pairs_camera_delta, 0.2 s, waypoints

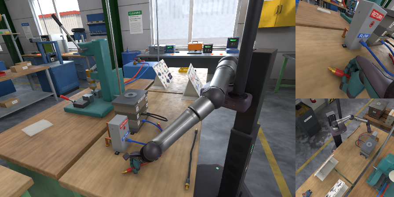R -77 370 804, -19 93 31, -38 -36 85, 0, tips 18 34 106, 19 54 108, 6 44 73, -10 40 65, -22 39 58. Base. Camera 664, -6 -91 -42

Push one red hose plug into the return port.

position x=+0 y=+0 z=+1 grip=+1 thumb thumb_x=+2 thumb_y=+16 thumb_z=-9 index index_x=+4 index_y=-15 index_z=-10 middle middle_x=+0 middle_y=+0 middle_z=-3 ring ring_x=+0 ring_y=+0 ring_z=-3 little little_x=+1 little_y=+0 little_z=-3 | base forward=+0 left=+0 turn_left=+0.0
